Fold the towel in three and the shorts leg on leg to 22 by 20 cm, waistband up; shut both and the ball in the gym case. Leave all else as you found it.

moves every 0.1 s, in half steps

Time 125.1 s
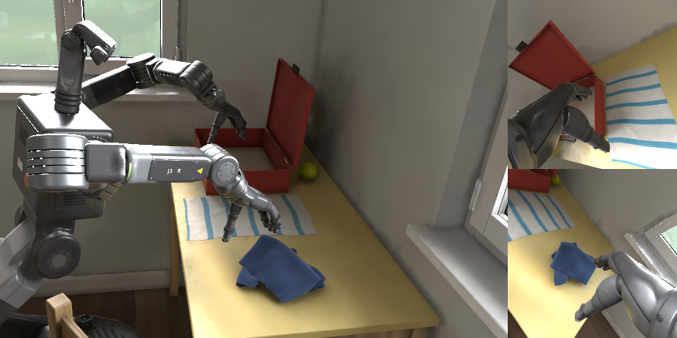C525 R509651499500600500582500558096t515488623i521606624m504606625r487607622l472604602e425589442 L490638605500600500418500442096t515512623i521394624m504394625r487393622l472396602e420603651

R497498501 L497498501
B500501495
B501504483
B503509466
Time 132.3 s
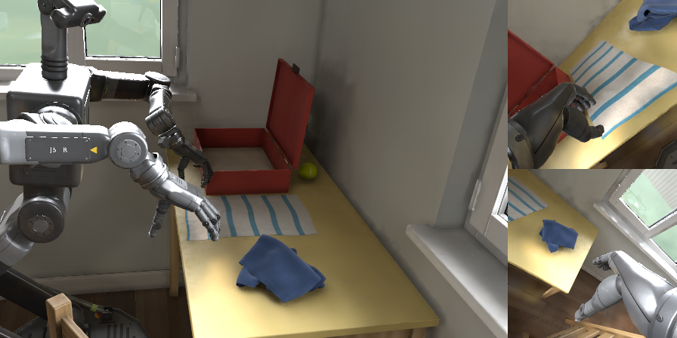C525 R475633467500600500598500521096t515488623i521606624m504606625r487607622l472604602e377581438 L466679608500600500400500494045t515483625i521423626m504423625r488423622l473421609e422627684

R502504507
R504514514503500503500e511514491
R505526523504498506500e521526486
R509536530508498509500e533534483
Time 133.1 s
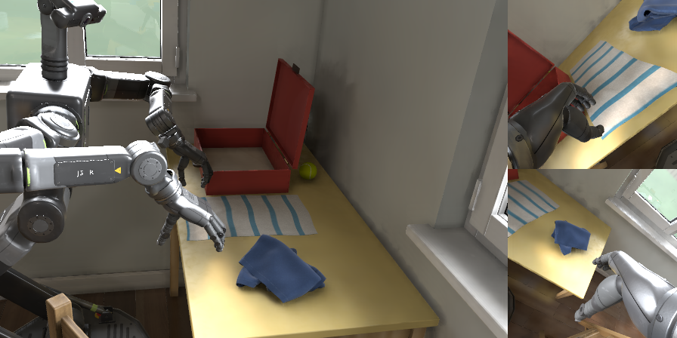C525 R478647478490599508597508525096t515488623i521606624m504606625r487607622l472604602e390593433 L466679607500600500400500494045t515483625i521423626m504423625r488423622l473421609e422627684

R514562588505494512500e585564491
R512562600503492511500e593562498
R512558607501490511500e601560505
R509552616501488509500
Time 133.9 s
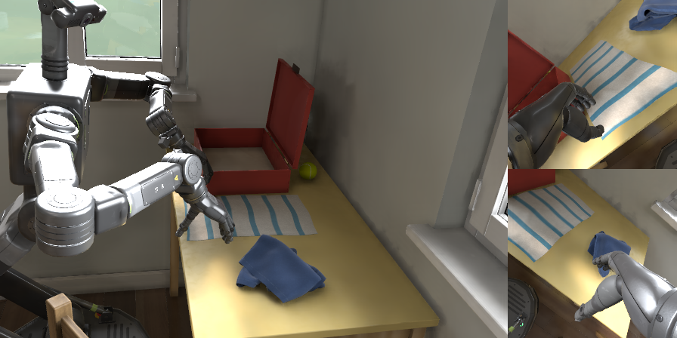C525 R481667518478597508591518537096t515488623i521606624m504606625r487607622l472604602e431615440 L466679608500600500400500494045t515483625i521423626m504423625r488423622l473421609e422627684

R488516616495488490500e599522563
R486508609495488488500e591512565
R482502601496488486500e584506571
R483500593497490484500e576500572
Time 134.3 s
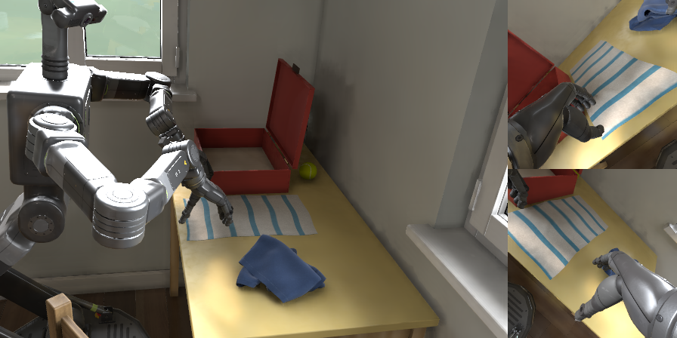C525 R480671543485599501588513545096t515488623i521606624m504606625r487607622l472604602e450617453 L466679608500600500400500494045t515483625i521423626m504423625r488423622l473421609e422627684

R480498582499490485500e564496571
R481494572500490485500e551496563
R481496559500492487500e543494556
R483494547499494489500e534492544
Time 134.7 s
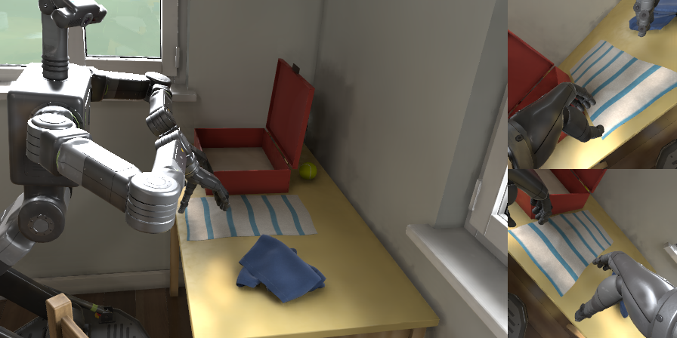C525 R477670558495600500586504551096t515488623i521606624m504606625r487607622l472604602e461617466 L466679608500600500400500494045t515483625i521423626m504423625r488423622l473421609e422627684

R487494536501496490500e524492537
R490494524502496494500e514496521
R492498512501498496500e508498513
hold
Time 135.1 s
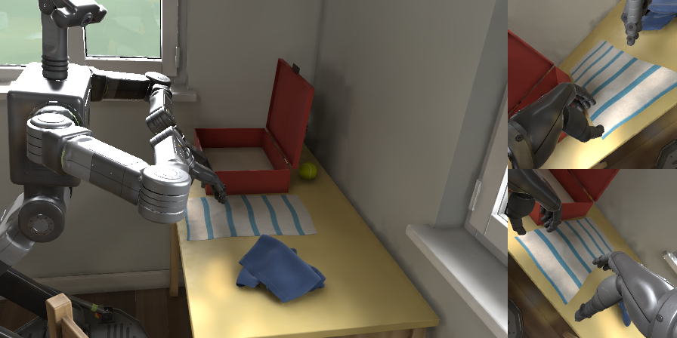C525 R475670563500600500585500553096t515488623i521606624m504606625r487607622l472604602e465616471 L466679608500600500400500494045t515483625i521423626m504423625r488423622l473421609e422627684

hold
hold
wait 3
R496496499
hold
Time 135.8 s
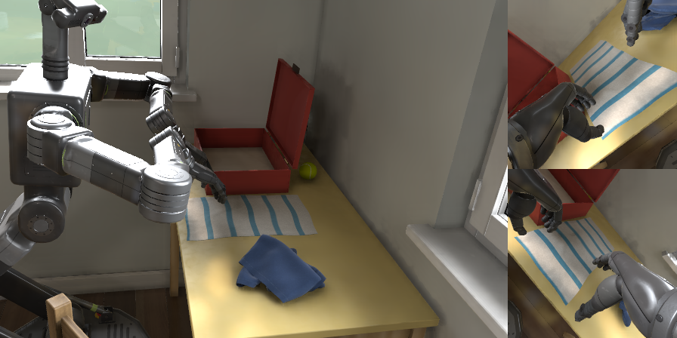C525 R475670563500600500585500553096t515488623i521606624m504606625r487607622l472604602e465616471 L466679608500600500400500494045t515483625i521423626m504423625r488423622l473421609e422627684

hold
hold
R497500501t500502501i500499500m500499500r500499500l500499500 L498500499
R497504501t500509502i500496501m500497500r500497500l500498501 L498502499
R497510501t500502501m500499500r500497500 L498504499
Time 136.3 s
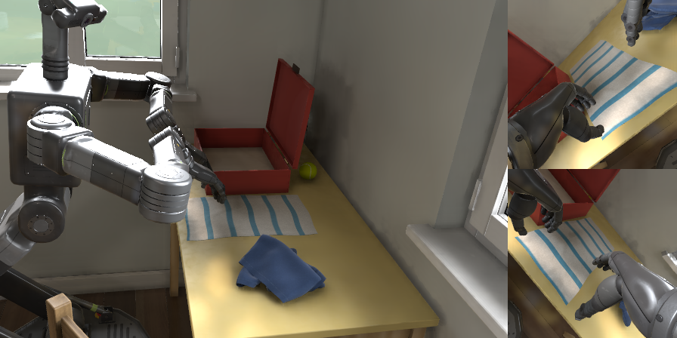C525 R475670563500600500585500553096t515491624i521604625m504605625r488605622l472603603e465616471 L466680608500600500400500494045t515483625i521423626m504423625r488423622l473421609e422627684

R497514501t500513503i500489502m500494500r500495500l500497502 L498506499
R497516501t500500499i500497500m500498500r500498500l500501500 L498508499
R497518501t500503500i500499500r500495500l500497502 L500510500
R495520503500498500500t500516501i500493501m500496501r500496500l500496502 L500510500
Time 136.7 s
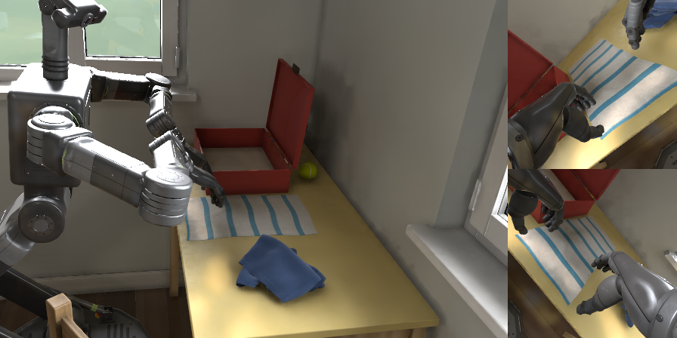C525 R475674564500600500585500553088t515497625i521598626m504602625r488601622l472602604e465618472 L466681608500600500400500494045t515483625i521423626m504423625r488423622l473421609e422628683

R497520503t500501500i500496500m500495500r500496500 L498510499
R497522503t500499499r500495500l500497501 L496510499
R497522501t500495498i500500499m500496499r500495500l501496502 L498510499
R495520503i500497500m500495500r500495500l501495502 L498510499
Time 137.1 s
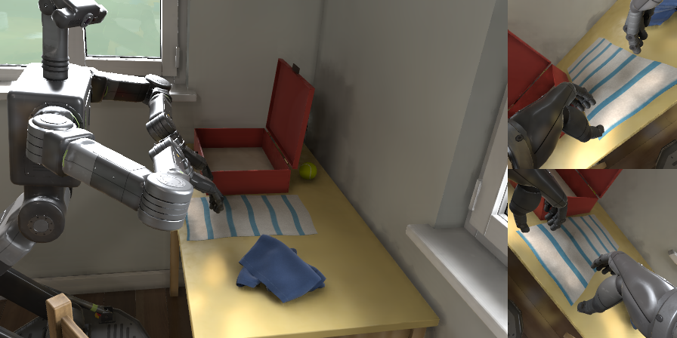C525 R474678564500600500585500553079t515501625i521593626m504596625r488594622l472596606e465621472 L466684608500600500400500494045t515483625i521423626m504423625r488423622l473421609e422630683

R497520503t500503500i500496500m500495500r500495500l500493503 L498510499
R497522503t500505500i500496500m500495500r500495500l500498501 L498512499
R497522501i500497500m500495500r500495500l500495501 L499510502e501500498
R495522503t500504500i500496500m500495500r500495500l500495501 L498510499e501498498
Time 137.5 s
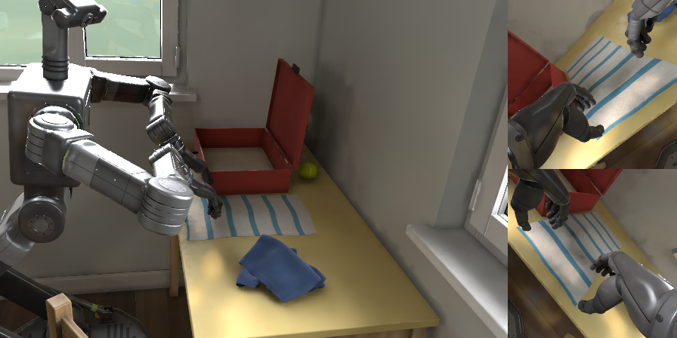C525 R474683565500600500585500553069t515505624i521588626m504590625r488588622l472590609e465624473 L466687608500600500400500494045t515483625i521423626m504423625r488423622l473421609e421631683

R497520503500498500500t500504500i500496500m500495500r500495500l500494500 L498510499
R497520503t500504500m500495500r500495500l500495500 L498510499
R497520501t500504500i500496500m500495500r500495500l500496500 L497510501
R497516501t500504500i500496500m500495500r500496500l500497500 L498508499
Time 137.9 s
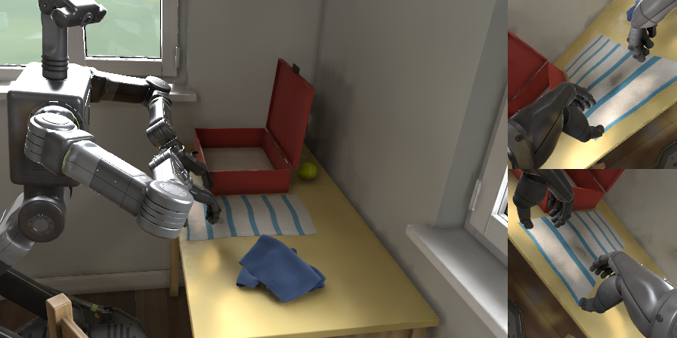C525 R474687565500600500584500554059t515510624i521584626m504583625r488581622l472583609e465626474 L466689608500600500400500494045t515483625i521423626m504423625r488423622l473421609e421632683

R497514501t500504500i500496500m500495500r500496500l500497500 L498508499
R497510501t500504500i500496500m500495500
R497508501t500504500i500496500 L500502500
Rt500507499i500496499
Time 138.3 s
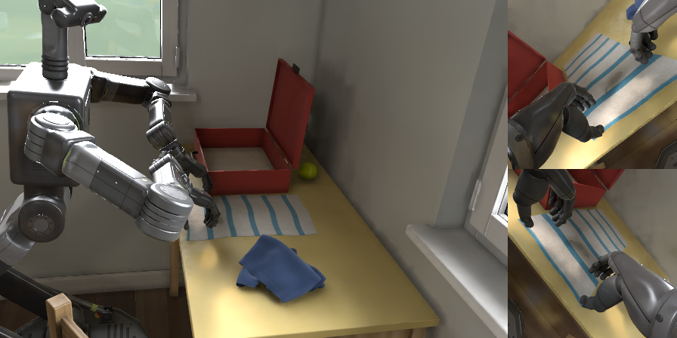C525 R474690566500600500584500554048t515515624i521578626m504577625r488578622l472580609e464628474 L467690608500600500400500494045t515483625i521423626m504423625r488423622l473421609e421632683

Rt501519497i500490498m500495499 L498500499
R498498499t500502500i500498500m500499500
Rt500495501i500503501m500501500
hold
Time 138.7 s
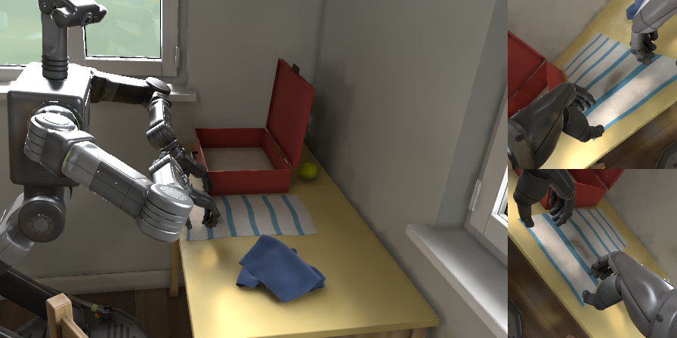C525 R474690566500600500584500554039t515521624i521574625m504575625r488577622l472580609e464628474 L466690608500600500400500494045t515483625i521423626m504423625r488423622l473421609e421632683

hold
hold
L496498499
hold
hold
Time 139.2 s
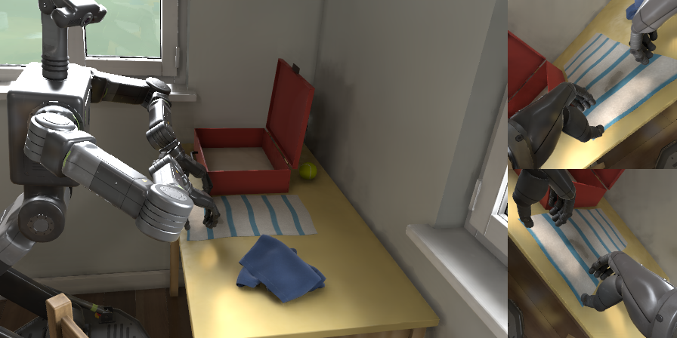C525 R473690566500600500584500554044t515517624i521577626m504577625r488577622l472580609e464628474 L466690607500600500400500494045t515483625i521423626m504423625r488423622l473421609e421633683

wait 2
R498502499 L498500499
R498504499 L498504499
R498506499 L498506499
R497504501 L498504499
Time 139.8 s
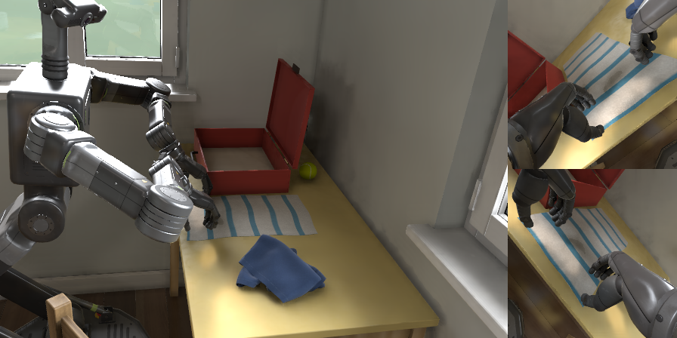C525 R474691565500600500584500554044t515517624i521577626m504577625r488577622l472580609e464629474 L466691607500600500400500494045t515483625i521423626m504423625r488423622l473421609e421633682

R497504501 L498504499
R498504499 L498504499
R498504499 L498504499
R498504499 L498504499
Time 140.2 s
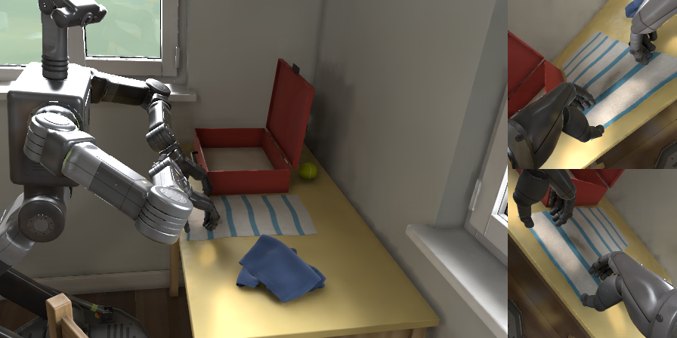C525 R473693566500600500584500554044t515517624i521577626m504577625r488577622l472580609e464630474 L466693607500600500400500494045t515483625i521423626m504423625r488423622l473421609e421634682

R498504499 L498504499
R498504499 L498504499
R498504499 L498504499
R498504499 L497504501
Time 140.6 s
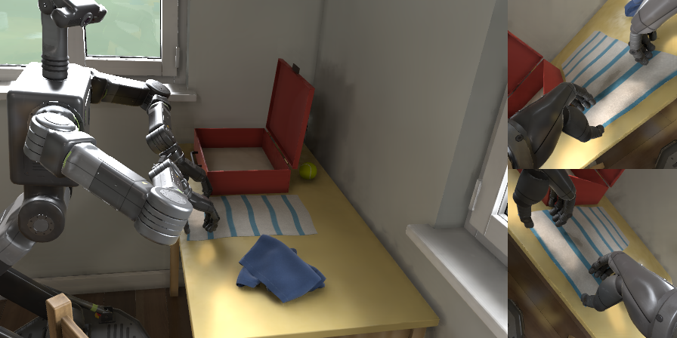C525 R473694566500600500584500554044t515517624i521577626m504577625r488577622l472580609e464630475 L466694607500600500400500494045t515483625i521423626m504423625r488423622l473421609e421635682

R498504499 L497504501
R498504499 L499504502
R498506499 L498504499
L498504499
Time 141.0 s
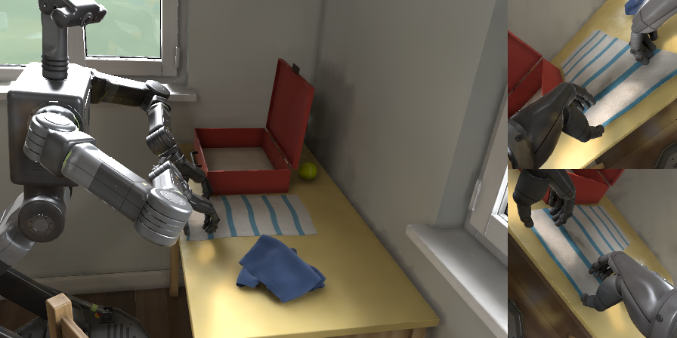C525 R473695565500600500584500554044t515517624i521577626m504577625r488577622l472580609e464631475 L466695607500600500400500494045t515483625i521423626m504423625r488423622l473421609e420635682

hold
hold
hold
R499500502
R500502500 L498500499
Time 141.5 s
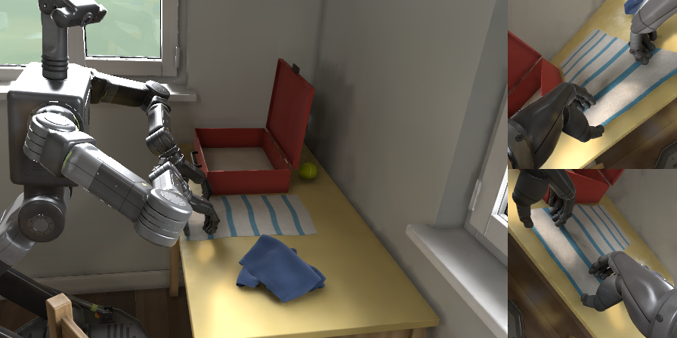C525 R474696566500600500584500554044t515517624i521577626m504577625r488577622l472580609e464631475 L466695607500600500400500494045t515483625i521423626m504423625r488423622l473421609e420635682

R498504499 L498504499
R498504499 L498506499
R498504499 L500504500
R498504499 L498504499
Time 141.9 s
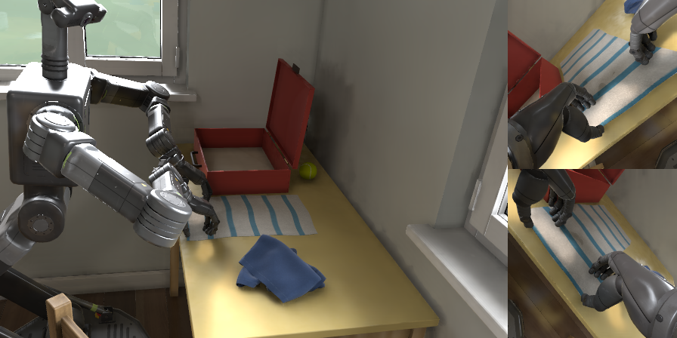C525 R474696565500600500584500554044t515517624i521577626m504576625r488577622l472580609e463632475 L466696607500600500400500494045t515483625i521424626m504423625r488423622l473421609e420636682

R498506499
Rt500499500 L498504499
R498504499
Lt500500499i501499499
hold
Li501499500
Rm500501501
Lt500496500i500501500r500504500l500504500
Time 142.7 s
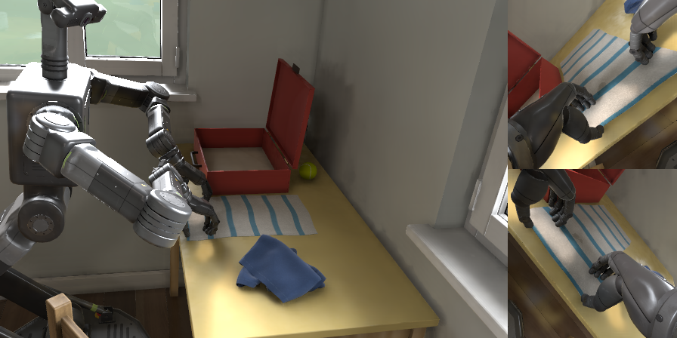C525 R474696566500600500584500554045t515517624i521577626m504576625r488577622l472580609e463632475 L466697607501600500400501493045t515484624i521423625m504423625r488423622l473421609e420636682

Ri501501500 Lt500490499i500503500m500502500r500505500l500505500
Lt501486499i500506500m500503500
Rm499501500 Lt501491499i500505500r500502500l500503500
Lt500497500m500503500r500503500l500504500
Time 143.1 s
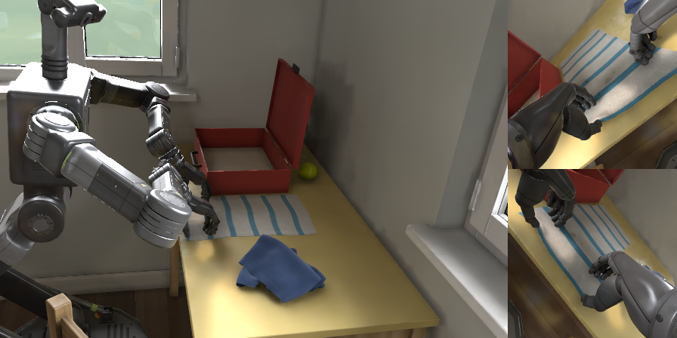C525 R474696566500600500584500554045t515517624i521577625m504576625r488577622l472580609e463632475 L466697607501600500400501493030t516472623i521427625m504426625r488428622l473426609e420636682

Rm499502500 Lt499501500i500503500m500503500r500504500l500504500
Rt500502500i500498500m500499500r500498500l500498500 Lt499502501i500502500l500503500
Rt501509499i499495499m501498500r500494500l500493500 L496504501t500503501i500501500m500500501r499500500l499500500
Rt501519496i499490498m501495499l500494500 L496504501501500503500t500506501i500499500m500498500r500496500l500496500
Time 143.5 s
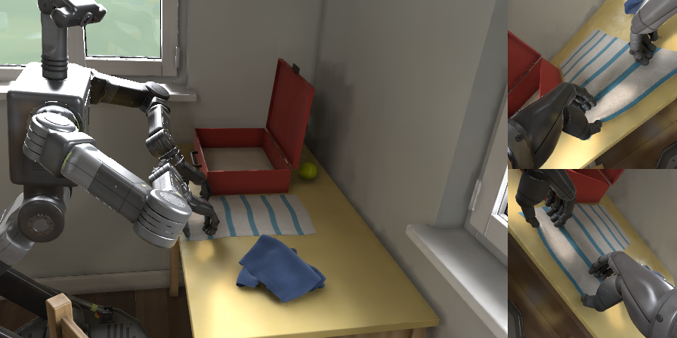C525 R474696566500600500584500554042t515519624i521575625m504576625r488575622l472577609e463632475 L466697607501600500400501493030t515473624i521428625m504428625r488431622l472429609e420636682

Rt502525494i499487498m500493499r500495500l500496500 Lt500508500i500497500m500497500r500494500l500493500
Rt501514497i500492499r500496500l500496500 Lr500495500
Rt500502500i500497500m500496500r500495500l500495500 Lt499506501
R498504499t499494503m500497501r500494500l500494500 L497504501t499504501i500498501m499498501
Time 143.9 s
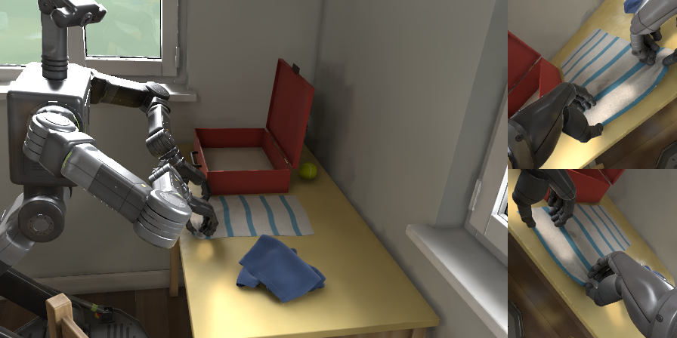C525 R474697566500600500584500554013t516539620i521565624m504569624r488569622l472570609e463632475 L466697607501600500400501494039t515480624i521426625m504426625r487425622l472423609e420636682

Rt499493503i500500501m500498501 Lt499504501i500498501
Rt499494502i500501501r500497500l500497500
Rm500499501r500497500l500497500 Li500498501
Rt500497501 Lt500499500i500501500m500501500r500502500l500502500
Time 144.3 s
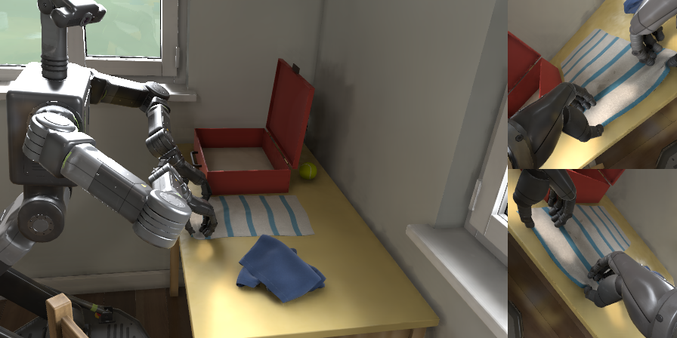C525 R474697566501600500584499554019t515532623i520565624m504567625r488563622l472565609e463632475 L466696607500600500400500494041t515482625i521426626m504425625r487425622l472423609e420636682

Rt500496501i501503501m500500501r500501500l500501500 Lt501491499i500504500m500502500r500506500l500506500
Rt500493501i501506501m500503501r500507500l500507500 L497504501t501481496i500509498m500505499r500506500l500506500
Rt500490501i500508501m500505501r500510500l501510500 Lt502476494i499512497m500506498r500505500l500505500
Rt500491501m500506501r500508500l501508500 Lt501487497i499509498m500505499r500504500l500504500
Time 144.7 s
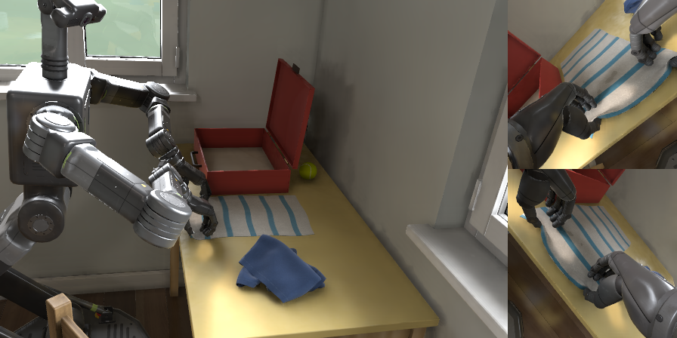C525 R474697566500600501584499554026t515527624i521568625m504569625r488569622l472571609e463632475 L466697607500600500400500494018t516465621i521434624m504430624r487431622l472429609e420636682

Rt500492501i500507501m500506501 Lt500499500i500503500r500504500l500504500
R499504497t500493500 L499502502t499506502i500500501m500501501r500504500l500504500
Rt500494500i501505500m499504500 L499504502t499507502r500503500l500504500
Lt499506502i500498501r500503500
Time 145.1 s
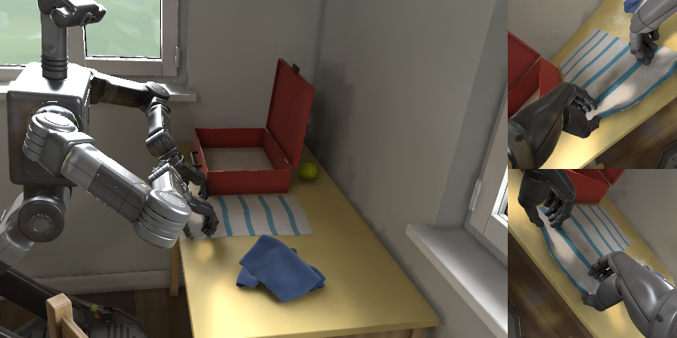C525 R473696566500600500584499554039t515519624i521572625m504573625r488573622l473575609e463632475 L466697607500600500400500494015t516465622i520437624m504433624r487436622l472434609e420636682

Rt500501500 Lt500505502m500500501
Rt500503501i500500501m500499501r500498500l500498500 L497504501
Rt500505500i500499500m500500501r500497500l500497500 Lt500504501i500496501m500499501r500498500l500498500
Rt501519496i500491498m500495499r500496500l500497500 Lt500506501i500494501m500497501r500494500l500494500
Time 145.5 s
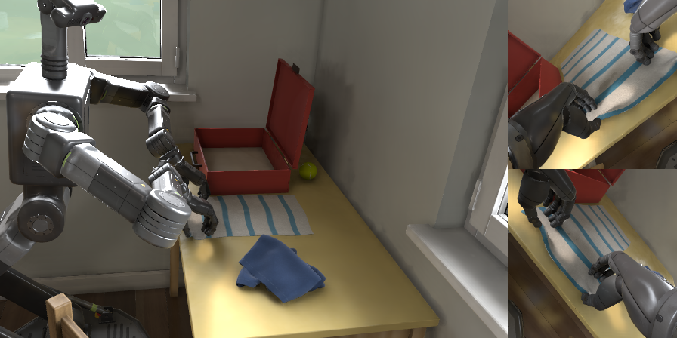C525 R473696566500600500584500554037t515521624i521572625m504574625r488571622l473573609e463632475 L466697607500600500400501494020t515469623i520436624m504433624r487436622l472434609e420636682

Rt503535489i499483496m500490498r500497500l500497500 Lt500508501i500493501m500496501r500492500l500492500
Rt503532488i499483496m500490498r500497500l500497500 Lt500508501i501493501
Rt501513496i500491498m500493499r500495500l500495500 L497504501t499507501i501494501m500496501
Rt500497502i500497500m500497500r500494500l500494500 Lt499506501i501495501
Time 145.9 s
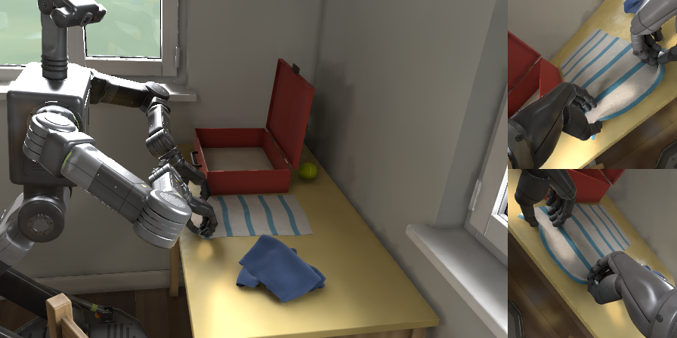C525 R473697566500600500584500554000t517548617i520561623m504564623r488567622l473569609e463632475 L466697607500600500400500494029t515475624i521432625m504431625r487430622l472427609e420636682

R498502499t499491505i500499501m500499501r500494500l500494500 L499502502t499505501i500495501m500497501r500499500
R498504499t499489505i500500501
Rt499491503m500500501r500497500l500497500 L499504502t500504500i500496501
Rt500495502l500498500 Lt500499500i500500501m500501500r500502500l501502500
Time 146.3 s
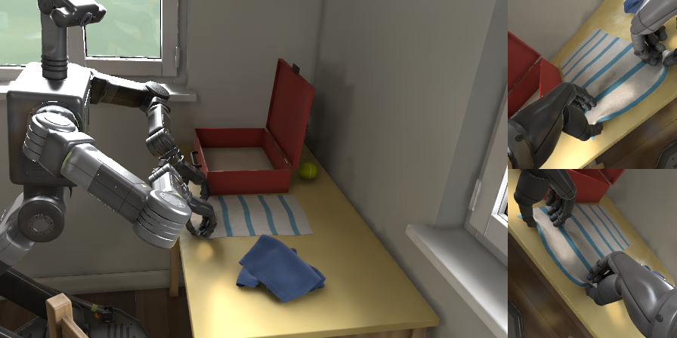C525 R474697566500600500584499554010t516536622i521560624m504563624r488560622l472562609e463632475 L466696607500600500400500494035t515479625i521429625m504429625r487429622l472427609e420636682

Rt500495501i500503501m500502501r500501500l500501500 Lt501489498i500504499m500502499r500506500l501505500
Rt500492501i500506501m500504501r500506500l500506500 Lt502477494i500510497m500505498r500505500
Rt499489502i500509502m500506502r500509500l500509500 L498504499t503470490i500515496m500508498r500504500l500503500
Rt499490502 Lt502481494i500510498m500506499l500502500
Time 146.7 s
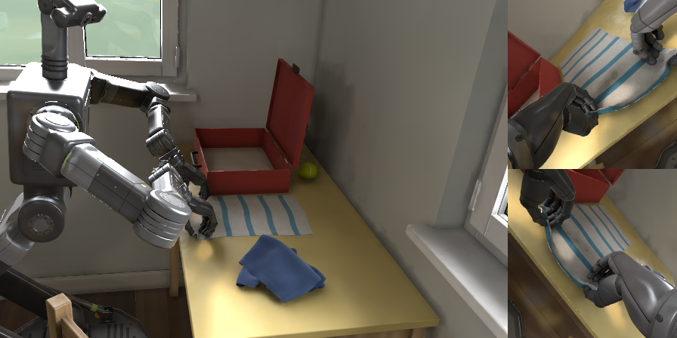C525 R473697566500600500584499554020t515530624i520564624m504566624r488567622l472569609e463632475 L466697607500600500400500494001t517454618i521440623m504436623r487435622l473432609e420636682

Rt499491501i501508501m500505501 Lt500497500i500504500r500503500l500503500
R499504497t500492501i501507501m500504501 L500502500t499504503i500501501m500501501r500504500l500504500
Ri501507501m500504501 Lt499506503i500500501r500504500l500504500
Rt500495501 Lt499507503r500504500l500504500
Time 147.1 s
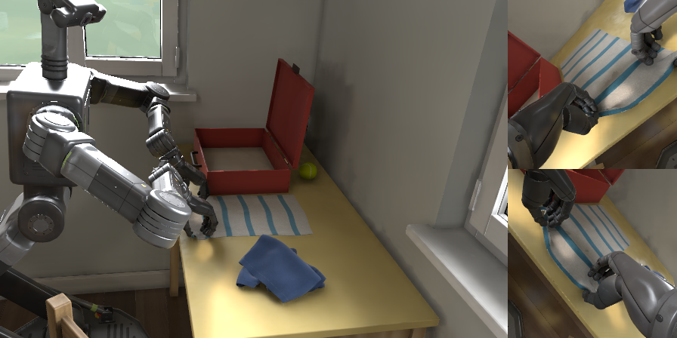C525 R473696566500600500584500554030t515524624i521569625m504569625r488569622l472571609e463632475 L466697607500600500400500493004t516458621i521441624m504438624r487439622l473437609e420636682

L497504501t499506502i500498501m500500501l500503500
R498504499t500501501i500500501m500499501r500498500l500498500 Lr500502500
Rt500506499i500498500m500499500r500495500l500496500 Lt500505502i500497501m500499501r500499500l500499500
Rt501518496i499491498m500495499l500495500 Lt500509502i500494501m500497501r500495500l500495500
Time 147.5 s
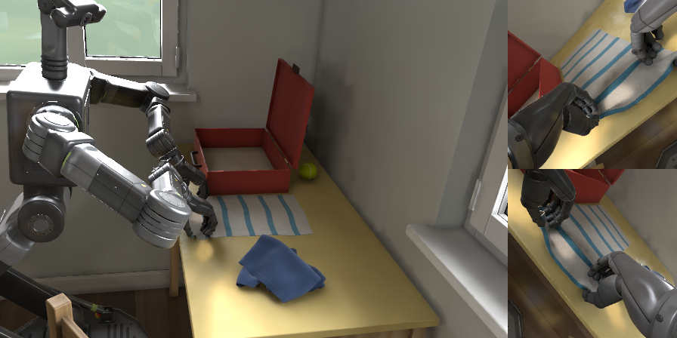C525 R473696566500600500584500554027t515527624i521568625m504569625r488566622l472568609e463632475 L466697607500600500400500494008t516462623i521440624m504438624r487440622l472438609e420636682

Rt503530490i499485496m500491497r500496500l500496500 Lt499511502i500493501m500496501r500492500l500492500
Rt502521493i499488497m500493498l500497500 L497504501t499512502i500494501m500495501
Rt500503500i500497500m500497500r500497500l500497500 Lt499511502i500495501
Rt499493503i500501501m500501501r500497500l500497500 L497504501t500511502i500495501m499497501
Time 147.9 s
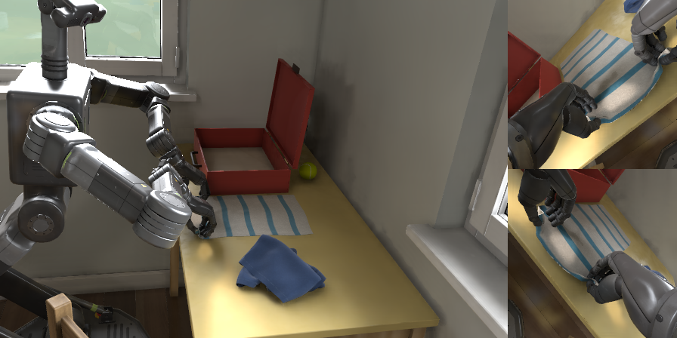C525 R473697566500600500584500554001t516544620i520559624m504562624r488562622l472564609e463632475 L466697607500600500400500494020t515469624i521435625m504434625r487433622l472431609e420636682

R500502500t499492503m500501501r500496500l500497500 L497502501t500509501i500496501m499497501
R500504500m500500501l500497500 Lt500509501
Rt500495501i500502501
Rt500497501m500501501 Lt500500501i500501500m500502500r500502500l500502500
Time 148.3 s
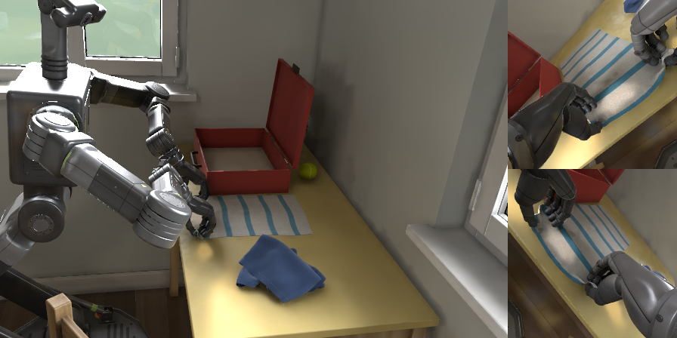C525 R473697566500600500584500554009t515536623i520559624m504561624r488559622l472560609e463632475 L466696607500600500400500494029t515476624i521433625m504432625r487433622l472431609e420636682

Rt500496501i500504501m500502501r500501500l500501500 Lt501491498i500504499m500502499r500505500l500505500
Rt500495501i501505501m500503501r500504500l500505500 Lt502474492i500512496m501507497
Rt500493501i501505501m500503501r500506500l500506500 Lt505461483i499519493m501510496r500504500l500504500
Ri500505501m500503501l501505500 L500502500t504470486i499516494m500509497
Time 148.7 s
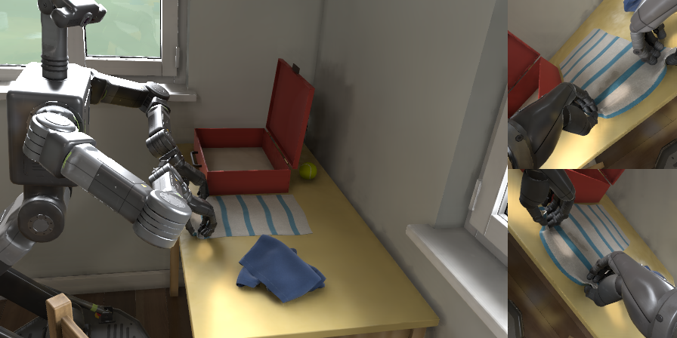C525 R474697566500600500584500554014t515533623i521561624m504562624r488563622l472565609e463632475 L466697607500600500400500493000t516453618i520441623m505440622r487439622l472436609e420636682

Rt500494502i500505502m500503502 Lt502485493i500510497m500505499r500502500l500502500
Rt499494502i500505502m500503502l500501500 L500502500t501494499i500509498m500502501r500502500l500503500
R498504499m500504502 L500504500t500502502i500506499m500501501r500503500l500503500
R499504497i500505501 Lt500505504r500504500l500504500
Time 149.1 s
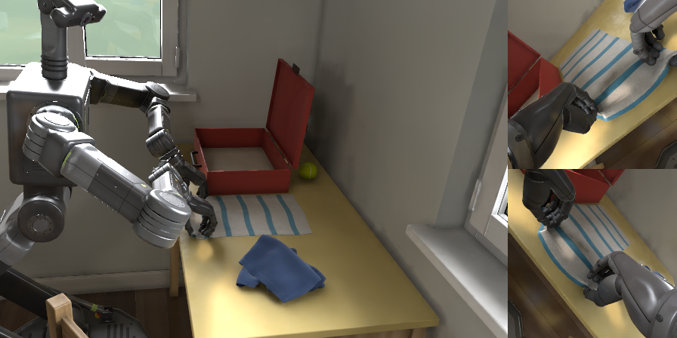C525 R473696566500600500584500554019t515530624i521563625m504564625r488565622l472567609e463632475 L466697607500600500400500493000t516451618i520443623m504442623r487441622l472439609e420637682

Rt500496501 Lt500506503i500502500r500504500l500504500
R499504497t500499500i500501500m500501500r500498500l500498500 Lt500506503i500501501m500500501
Rt500507498i500496499m500498499r500494500l500494500 Lt500507502i500499501m500499501r500499500l500499500
Rt501514496i500492498m500496499 Lt500510503i500496501m500497501r500495500l500495500
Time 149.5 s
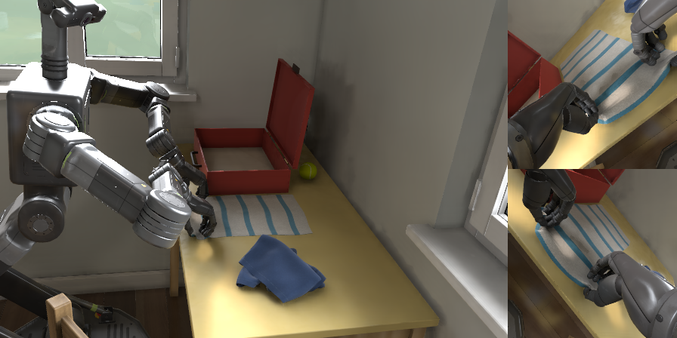C525 R473696566500600500584500554016t515532624i521563625m504564625r488561622l472563610e463632475 L466697607500600500400500493000t516458622i520444624m504442624r487443622l472442609e420637682

Rt502521493i500489497m500494498 Lt499511503i501493501m500495501r500493500l500493500
R498502499t502518493i500490497m500495498 Lt499511503l501494500
Rt501509497i500495499r500499500l500499500 Lt499512503i501494502m500496502
R498502499t500503499i500497499m500499500r500499500 L496504501t499513503i500495502l500499500
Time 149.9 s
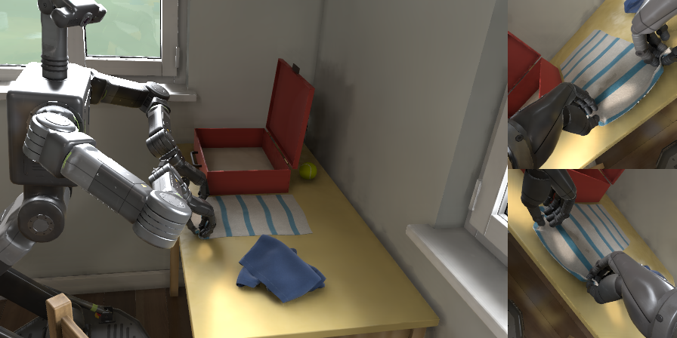C525 R473697565500600500584500554000t516543621i521558624m504559623r488558622l472561609e463632475 L466697607500600500400500493008t515463623i521439625m504439625r487437622l473435609e420636682

Rt500500501i500498500m500500501r500498500l500498500 Lt500513502m500497501
Rt500498501i500499500m500501501 L497504501t500513502i500495501
R498504499t500496501i500500501m500501501
Rt500497501r500499500l500499500 L497504501t500504501i500499500m500501500r500502500l500502500
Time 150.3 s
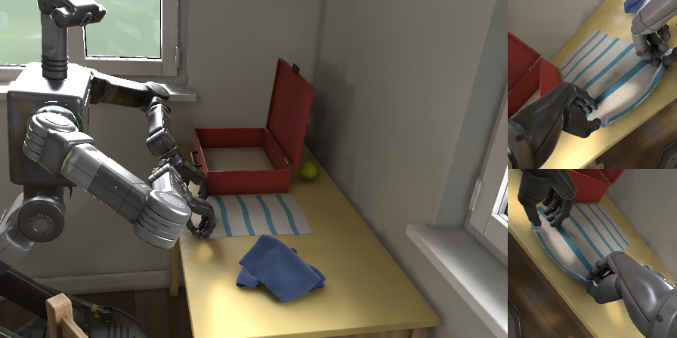C525 R474697566500600500584499554003t516540622i521557624m504559624r488557622l472559609e463632475 L466696607500600500400500494017t515469624i521437625m504436625r487437622l472435610e420636682

R498504499t500497502i500501501r499500500l501500500 Lt501496499i500504499m500502499r500506500l500506500
Rt499495502i500503501m500501501r500503500l500503500 Lt502481494i499512497m500506498
Rt499495501r500504500l500504500 L497502501t504468486i499518493m500509496
R498504499t499497501i500502501m500499501r500502500l500502500 Lt505467483i499518492m500510496
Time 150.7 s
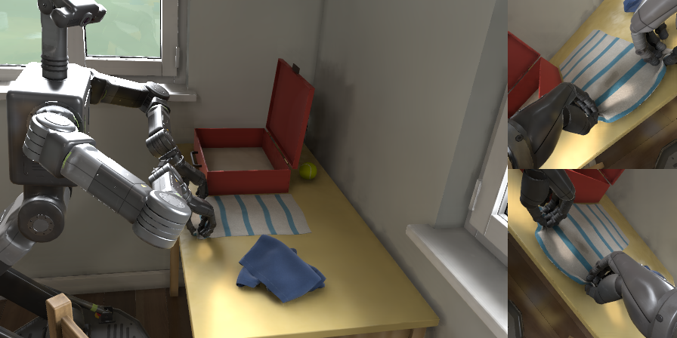C525 R474697566500600500584500554006t515537623i521557624m504559624r488560622l472562609e463632474 L466697607500600500400500494000t516452618i520446623m504444623r487443622l472441610e420636682

Rt500502500i500501501m500501501r500496500l500496500 L500502500i499518492m500508497r500502500l500502500
Rt501510497i500497499m500499499 Lt504479488r500502500
R498504499t502517494i500493498m500497499l500496500 Lt504482491i501516494m501505499r500503500l500503500
R498502499t501511496i500495498m500498499r500498500 L499504502t504487494i503514495m501504499
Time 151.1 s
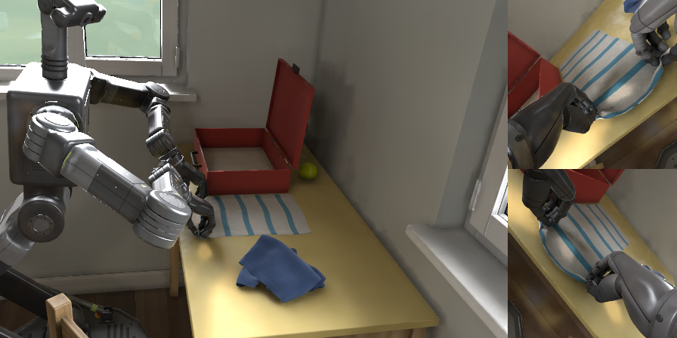C525 R474697566500600500584500554000t516542622i521556624m504557624r488555622l472557610e463632475 L466697607500600500400500493000t514451619i518445624m504445623r487446622l472444610e420637682

Rt501507498m500499500 Lt503492497i503511496m500503500r500503500l501503500
R498504499t501509497i499495498m500499500 Lt502494498i501510497
Rt502518492i499490496m500496499 Lt502495498i500509497m500502500
Rt503521490i499488495m500495498l500499500 Lt502495499r500501500l500501500
Rr500499500 L498504499t502497499i500507498r500501500
Rt503524488i499486494m500495498 Lt502493498i500509497m500502500
